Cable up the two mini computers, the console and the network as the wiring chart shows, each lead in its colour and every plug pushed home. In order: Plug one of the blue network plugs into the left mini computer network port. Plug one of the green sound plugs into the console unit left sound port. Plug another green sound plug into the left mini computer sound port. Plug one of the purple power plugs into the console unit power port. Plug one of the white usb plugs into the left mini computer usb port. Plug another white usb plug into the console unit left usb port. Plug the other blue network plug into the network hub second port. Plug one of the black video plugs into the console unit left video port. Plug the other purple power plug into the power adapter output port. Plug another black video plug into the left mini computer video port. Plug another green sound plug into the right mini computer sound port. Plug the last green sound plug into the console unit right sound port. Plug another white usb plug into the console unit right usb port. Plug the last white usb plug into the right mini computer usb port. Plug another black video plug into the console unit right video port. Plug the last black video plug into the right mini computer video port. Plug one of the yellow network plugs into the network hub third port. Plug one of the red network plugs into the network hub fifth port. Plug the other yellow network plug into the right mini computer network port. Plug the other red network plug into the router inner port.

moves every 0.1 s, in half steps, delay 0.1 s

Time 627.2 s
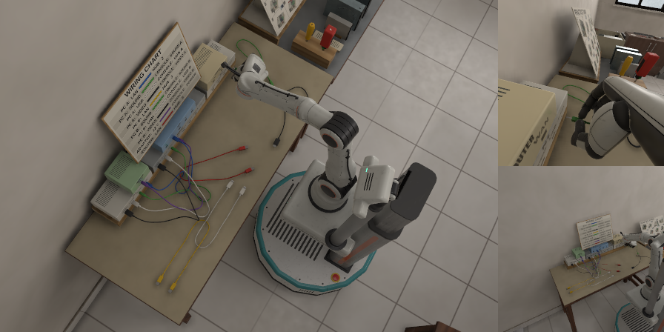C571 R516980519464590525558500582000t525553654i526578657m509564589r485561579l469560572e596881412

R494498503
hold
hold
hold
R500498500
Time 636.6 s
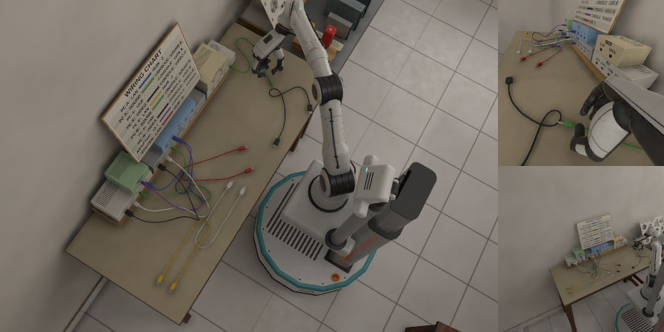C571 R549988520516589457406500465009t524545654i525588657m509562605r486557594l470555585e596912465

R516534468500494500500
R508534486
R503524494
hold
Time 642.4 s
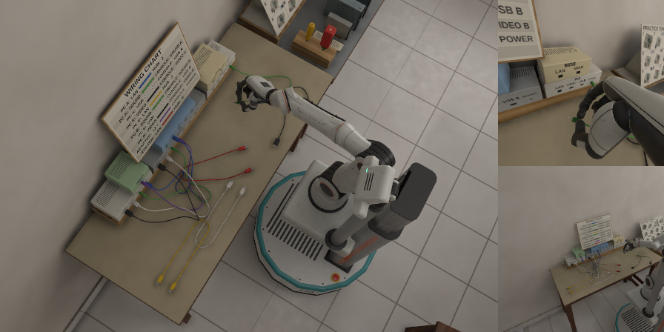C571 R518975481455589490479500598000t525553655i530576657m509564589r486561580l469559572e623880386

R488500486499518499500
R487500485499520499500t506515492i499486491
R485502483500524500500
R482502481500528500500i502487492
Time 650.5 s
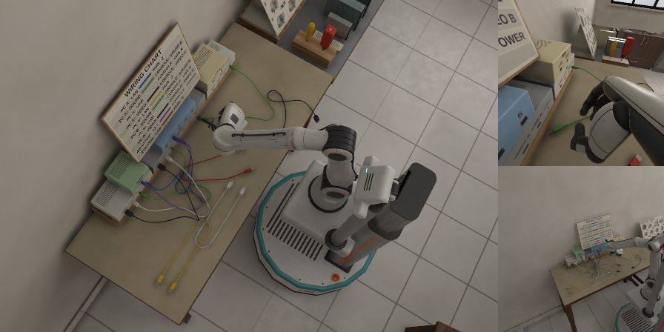C571 R496980464462589526559501581010t524544654i525589657m509562600r486557589l469556580e596880401

Rt501501500i500499500m500500505r500500503l501500503
Rr500500503
Rt500501500l500501502
hold
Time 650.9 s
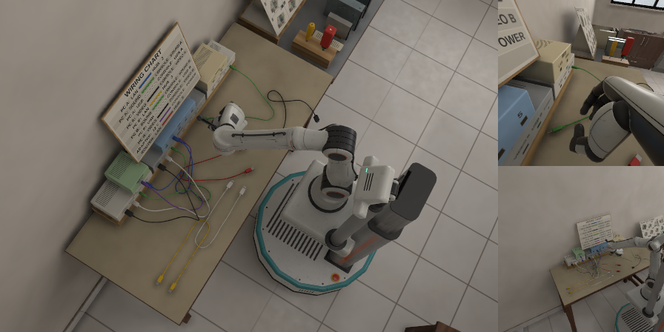C571 R496980464462589526559501581010t525544655i525590657m509562605r486557593l470555584e596880401

hold
R503478500
R503458500
R503450500
R500460500
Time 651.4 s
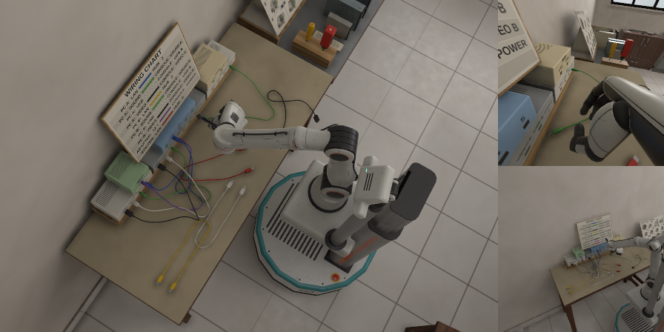C571 R496976464462589527559501581010t524544655i525590657m509562605r486557594l469556585e598880401

R500476500
R501492501
hold
hold
B499501500
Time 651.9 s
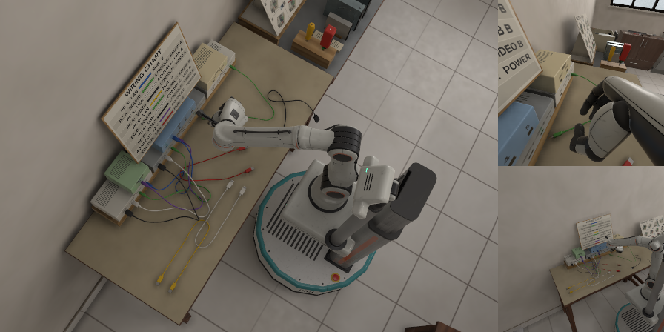C571 R496970464463589526559501581010t524544655i525590657m509562605r486557594l469556585e599880400

B494507500
B485518500
B475530500
B469536500
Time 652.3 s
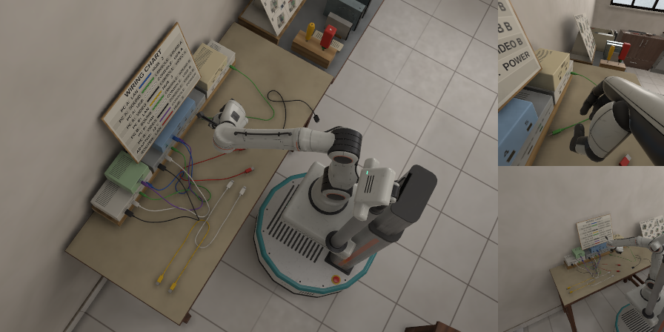C571 R496971461463589526559501581010t524544655i525590657m509562605r486557594l470556585e600880396

B468537500
B472532500
B481522500
B492509500
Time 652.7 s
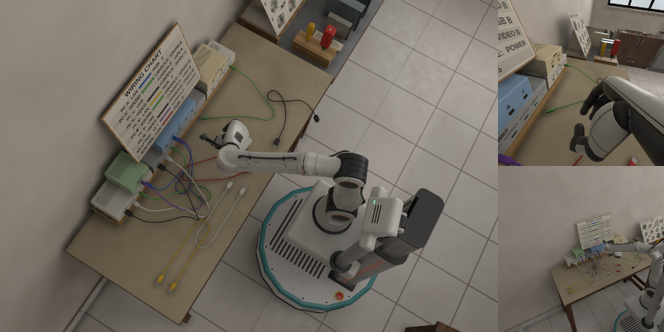C571 R500970440462589527559501581010t524544655i525590657m509562605r486557594l470556585e603880376

hold
hold
hold
hold
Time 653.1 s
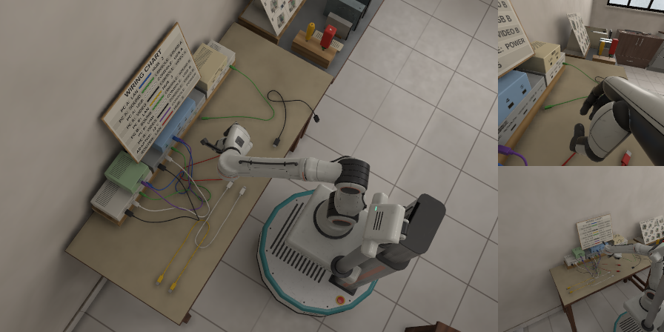C571 R500970438462589527559501581010t524544655i525590657m509562605r486557594l470556585e604880373

hold
hold
R494508524500494500500
R485514549500486500500
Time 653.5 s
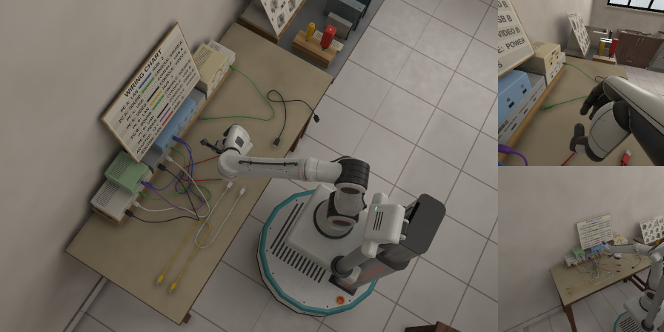C571 R500970438462589526559501581010t524544655i525590657m509562605r486557594l470556585e604880373

R478516570500480500500
R473510584500476500500
R470512590501474501500
R470518587501474501500
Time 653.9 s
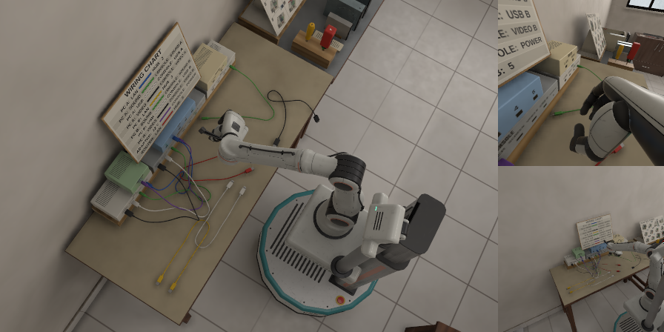C571 R494974453460589519545501589010t524544655i525590657m509562605r486557594l470556585e600880376

R476534576501478501500
R482548563503482503500
R489550541504488501500
R495542520504494501500
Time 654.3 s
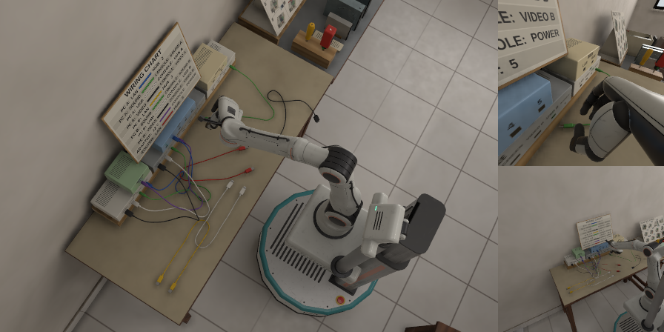C571 R488983468457590512530501595010t524544655i525590657m509562605r486557594l470556585e594883383

R499524507
hold
R503498500
hold
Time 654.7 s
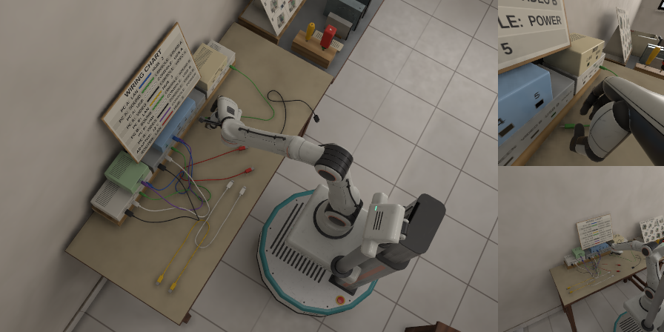C571 R488988470457589513529500596010t524544655i525590657m509562605r486557594l470556585e591884385

R499502501500498500500
R483516503500490500500
R471530508500482500500
R478538506499486501500
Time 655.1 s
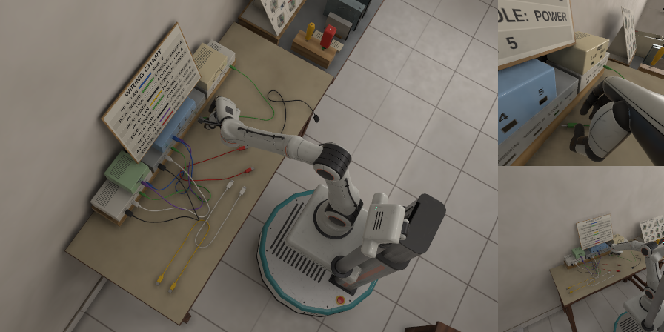C571 R485990470456589511524500597010t524544655i525590657m509562605r486557594l470556585e590884386

R490536502500492503500
R499520499
R500506500
Rt500501499i500499499l501500499
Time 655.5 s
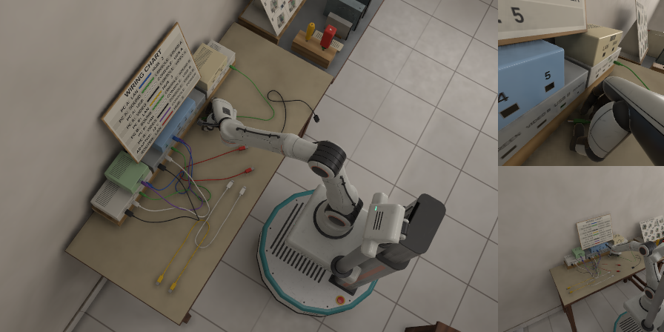C571 R482996471455589508518500598010t524544654i525589657m509562605r486557594l470556585e586886389

Rt500504499i500496498m500500496r500501497l501500497
Rt501508498i501493497m500499495r500500496l501500496
Rt501507498i501493497m500500495r500500496l501500496
Rt501506498i501494498m500500495r500500496l501501496
R503500500t500504499i500496499m500500496r500500496l501501496
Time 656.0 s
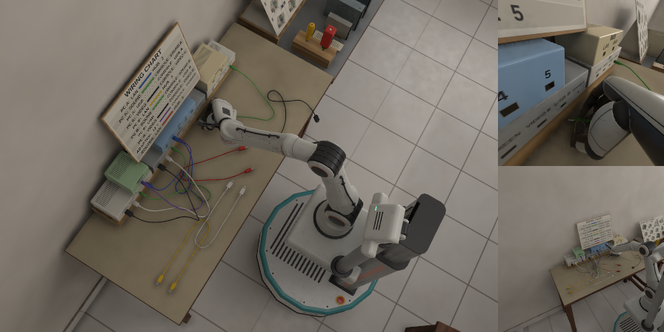C571 R482997471455589508518500598000t525551652i526583654m509561600r486557590l470556581e586886389

Ri500497500m500500496r500501496l500501497
Rt499501501i500498501m500500496r500501496l500500497
Rt499500501i500499501l500500498
Rm500500499r499500500l500500499
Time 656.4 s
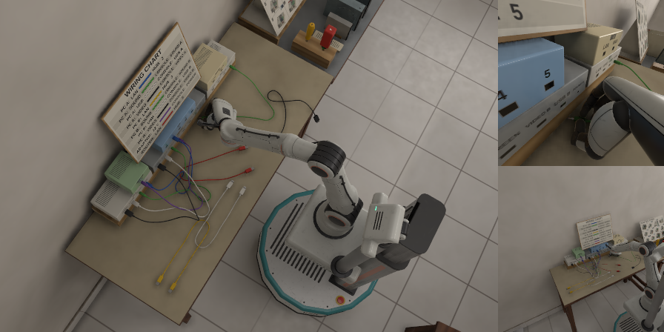C571 R482997471455589508518500598000t526553652i526581654m509561594r487557585l470557576e586886389

R501498499t500500499i500500499m500500503r500499502l500500502
Rt500499499i500501499l501500502
Rt500498499i500502499m500500502l501500501
Rt501497500i500503500
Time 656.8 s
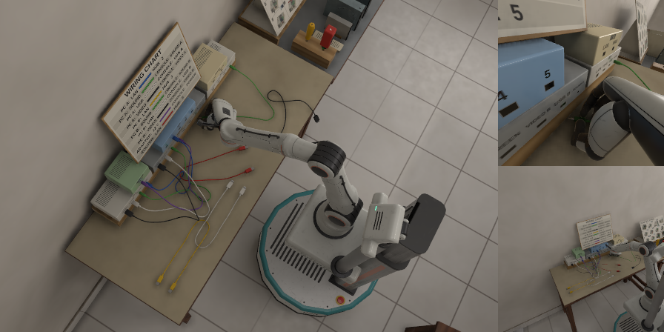C571 R482997471455589508518500598000t526552652i526582654m509561596r487556586l470557577e586886389

Rt500498500
Rt499497501i499503501m500500503r500500503l500500502
Rt499496502i499503502m500500506l500498504
Ri499503502m500500503r499500503
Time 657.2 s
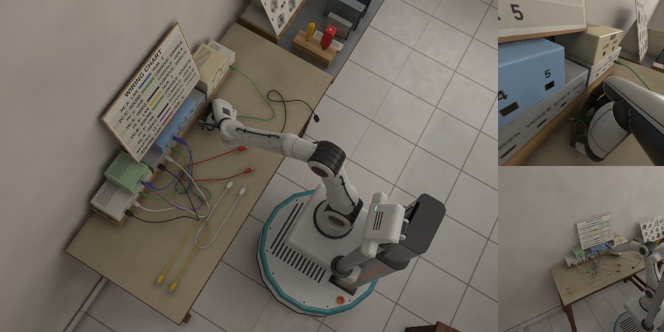C571 R482997471455589508518500598003t525549652i526585654m509561598r487556587l470557579e586886389

Rt499497502m500500503r499500503l501499503
Rt499497502m500500503
Ri500502501r500501502l500501502
Rm500501502r500501502
R503500500l500500501
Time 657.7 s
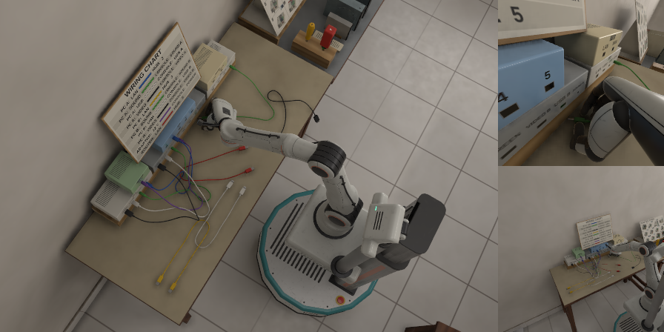C571 R482996471455589508518500598007t525546654i525588656m509561603r486556591l470555583e586886389

R507486498
R514466497t499498501
R523456496i500499500
R530464495t500500499m499500501r500500501
